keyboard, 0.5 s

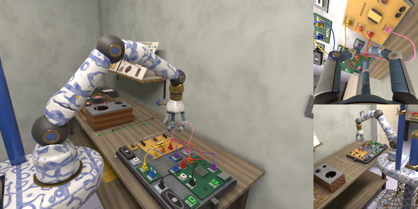R 96 396 799, -1 100 -1, 83 1 55, 33, tips 0 -24 147, 21 12 147, -21 13 146. Base. Camera 588, 1 33 95, 100 -2 0

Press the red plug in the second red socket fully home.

> d5 r15 s15
